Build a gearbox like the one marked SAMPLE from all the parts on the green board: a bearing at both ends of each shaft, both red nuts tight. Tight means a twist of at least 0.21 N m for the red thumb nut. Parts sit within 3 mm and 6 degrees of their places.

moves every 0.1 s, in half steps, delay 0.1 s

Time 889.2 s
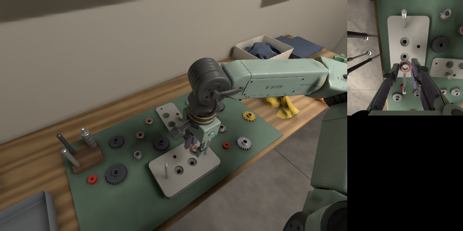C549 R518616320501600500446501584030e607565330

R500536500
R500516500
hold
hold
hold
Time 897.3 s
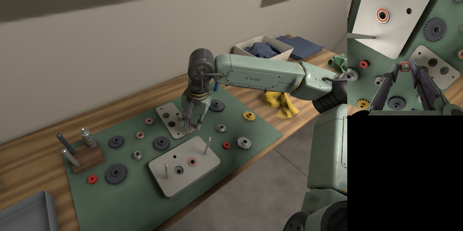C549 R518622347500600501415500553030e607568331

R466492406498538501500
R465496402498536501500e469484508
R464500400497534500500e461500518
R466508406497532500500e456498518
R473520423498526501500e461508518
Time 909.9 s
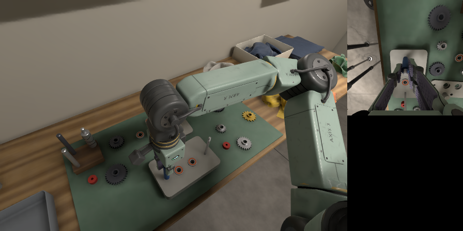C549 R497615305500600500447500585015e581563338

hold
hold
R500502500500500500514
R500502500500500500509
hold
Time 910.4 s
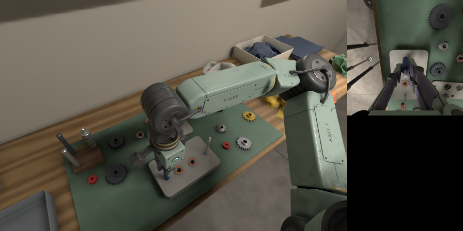C549 R497616305500600500447500585020e581563338

hold
hold
hold
R500494500
R500484500
R500466500
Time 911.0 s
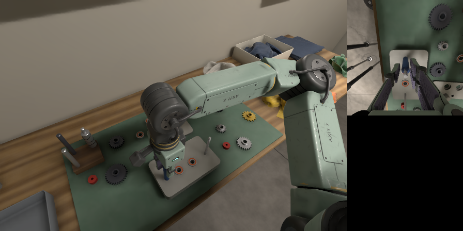C549 R497615305500600500447500585025e581563338

R500444500
R507436512500498500505
R517444533
R530456557500500500500
R541468579
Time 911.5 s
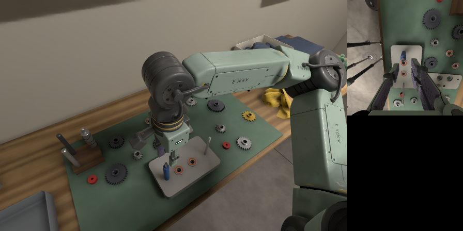C549 R499601310500600500446500584030e583559336

R551478596
R555486601
R554492600
R552494601e551494478
R552498601e544486475
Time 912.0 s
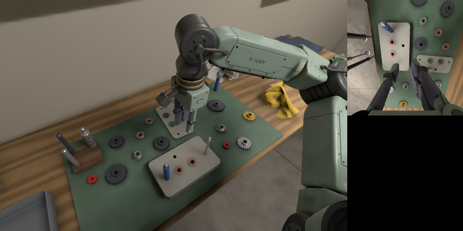C549 R513597337499600499446501584030e599564334

R555500601
R554502600
R552504601e521488485
R551506599e517484485
R552506598
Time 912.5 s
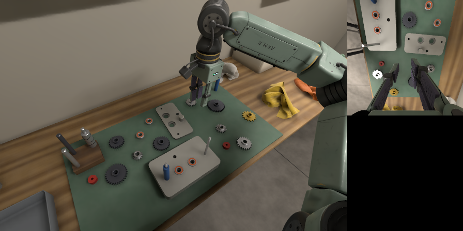C549 R527597363500600499446501584030e606563330

R552510601
R553512602
R552512601
R551512599
R552516601
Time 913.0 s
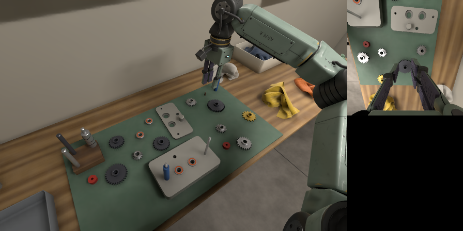C549 R541599389500600499446501584030e604567332

R551518599
R551522599
R549524600
R547530594
R539534583
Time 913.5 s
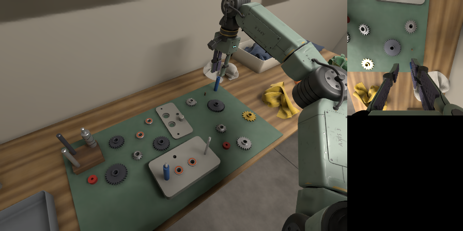C549 R554605415499600498446501584030e592570338

R527536557
R511536529
R502528509
R498516501
R497506500
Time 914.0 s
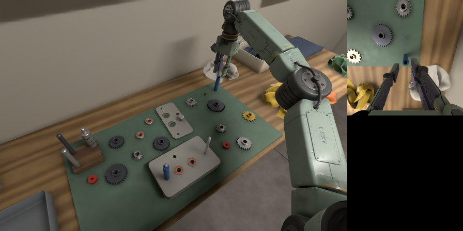C549 R558613422500600499446500584030e588574340

hold
hold
hold
R497508500
R497518500
R497534500
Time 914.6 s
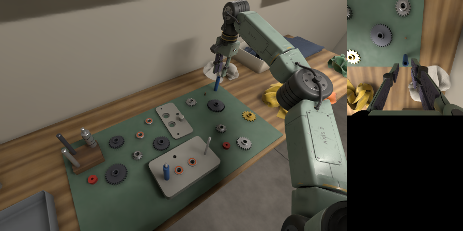C549 R557614422500600500446500584030e589575340

R498542501
R500538500
R502526499500500500492
R500514500
R500508500
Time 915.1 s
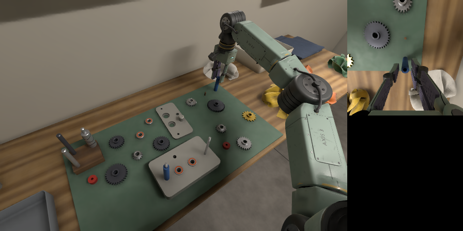C549 R557622422500600500446500584028e591578340

R500504500
R500502500500500500486
hold
hold
hold
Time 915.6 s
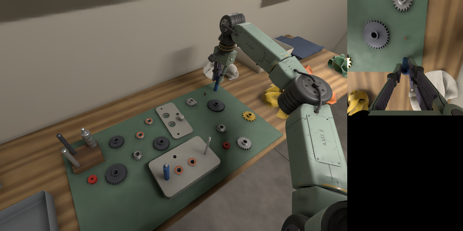C549 R557623422500600500446500584016e591579340

hold
hold
R500498500
R500488500
R500472500
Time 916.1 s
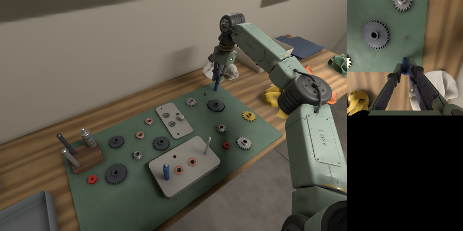C549 R557623422500600500446500584015e591579340

R499454498
R497440490
R491432467
R485432442
R479440424
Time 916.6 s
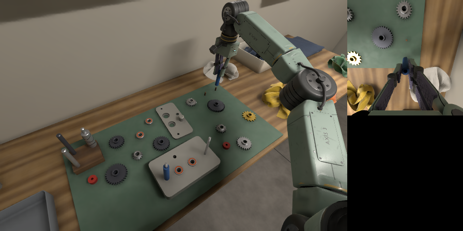C549 R556611419500600500446500584015e591573339

R475448412
R473454406
R473458403
R471460400
R471464400
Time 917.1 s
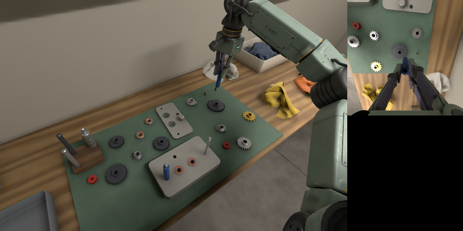C549 R549596394500600501446499584015e607564330

R471468400
R471470400
R471472397
R470474398
R470476398
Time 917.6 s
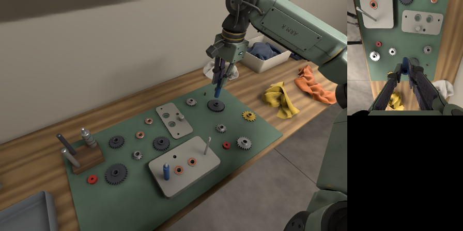C549 R542588368500600501446499584015e614559323

R469478397
R470482395
R469484394
R471490400
R472496404
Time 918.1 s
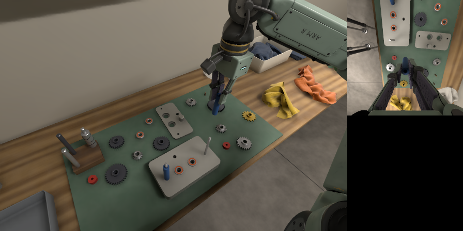C549 R534583341500600501446499584015e616553319

R477508422
R484520445e498506504
R491524472e498516511
R496522491
R497512500
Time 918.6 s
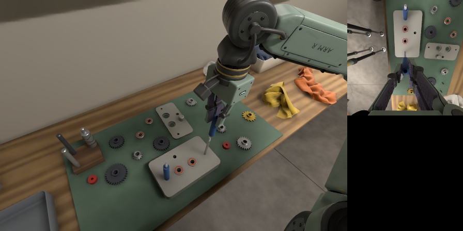C549 R530587327500600500446500584015e616554319

hold
R500500500
hold
hold
R500504500
R500508500
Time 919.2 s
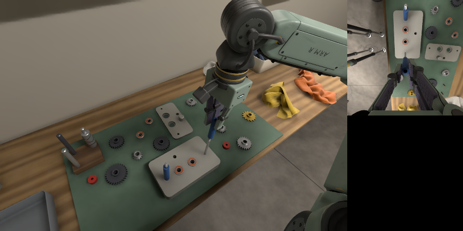C549 R530588327500600500446500584015e616555319

R500510500
R500508500
R500508500
R500508500
hold
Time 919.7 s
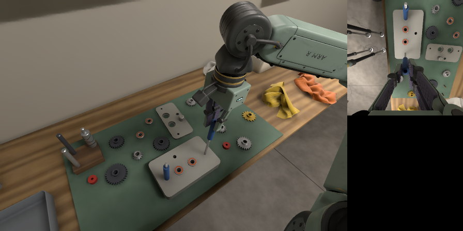C549 R530591327500600500446500584015e617556320

hold
hold
R500508500
R500520500
R500534500
R500546500
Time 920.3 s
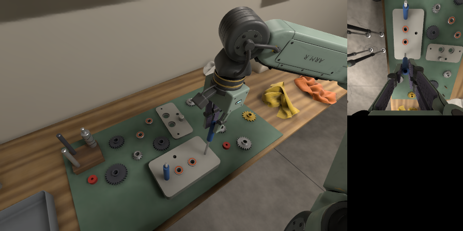C549 R530593327500600500446500584015e617557320

R500564500
R500576500
R500576500
R500564500
R500542500
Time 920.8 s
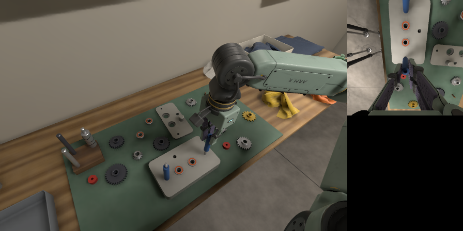C549 R530611326500600500446500584015e619565323

R500524500
hold
hold
hold
R500500500500500500514
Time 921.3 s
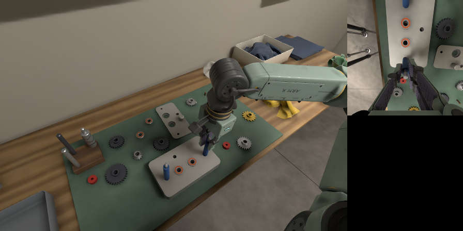C549 R530616326500600500446500584015e620566323

R500500500500500500510
hold
hold
R500494500
R500484500
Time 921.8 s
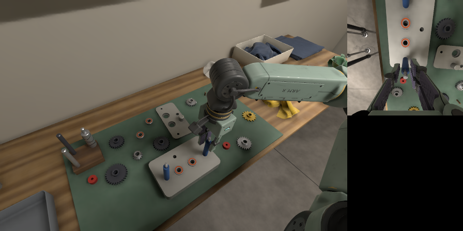C549 R530615326500600500446500584026e620566323

R500466500
R500444500
R484434499
R462436498
R432450495
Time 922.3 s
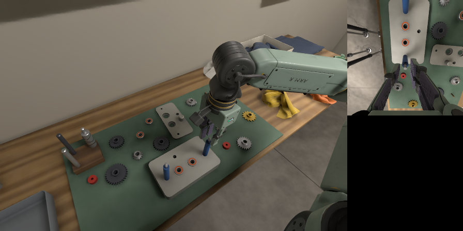C549 R528603326500600500446500584026e615560323

R408460493e406466537
R394470491e390482546
R390478492e387484539
R390484492e384494535
R388488490e382506532
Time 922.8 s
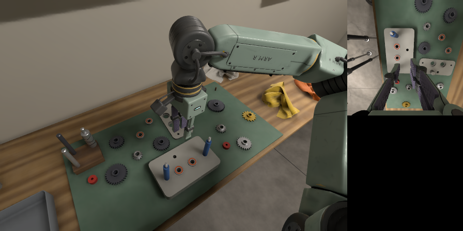C549 R503594324501600499446501584026e587554333

R387492491e384502521
R387496491
R384496491
R387498491
R385500493
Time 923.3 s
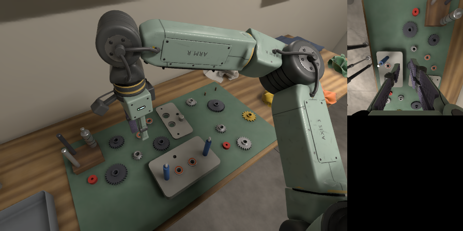C549 R474592321501600499446501584026e557553334

R385504493
R385508493
R385510493
R388514493
R390516492
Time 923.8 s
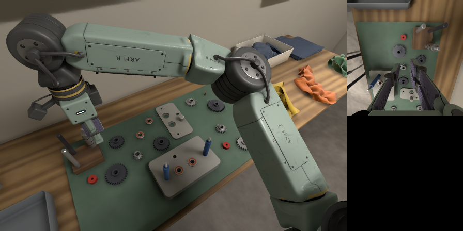C549 R444593319501600499446501584026e528555325

R394522494
R406530494
R432538498
R467538499
R492530503
